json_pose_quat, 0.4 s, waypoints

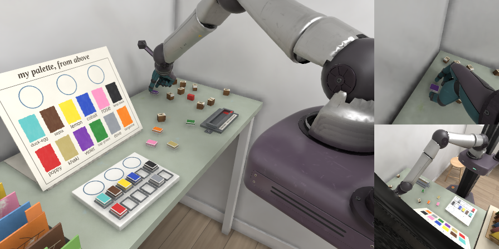R 799 -163 36, 43 16 -89, 35 -94 0, 18, tips 15 23 124, 15 70 126, 6 43 74, -10 40 66, -21 39 60. Base. Camera -51 503 496, 60 -62 -50, -69 -72 6
{"arm": {"position": [0.799, -0.163, 0.036], "rotation": [0.042, -0.957, -0.170, -0.231], "gripper": 0.018, "thumb": [0.015, 0.023, 0.124], "index": [0.015, 0.070, 0.126], "middle": [0.006, 0.043, 0.074], "ring": [-0.010, 0.040, 0.066], "little": [-0.021, 0.039, 0.060]}, "base": [0.000, 0.000, 0.000]}

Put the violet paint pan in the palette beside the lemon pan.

{"arm": {"position": [0.801, -0.167, 0.016], "gripper": 0.010, "thumb": [0.015, 0.029, 0.124], "index": [0.015, 0.063, 0.125], "little": [-0.021, 0.039, 0.059]}, "base": [0.000, 0.000, 0.001]}
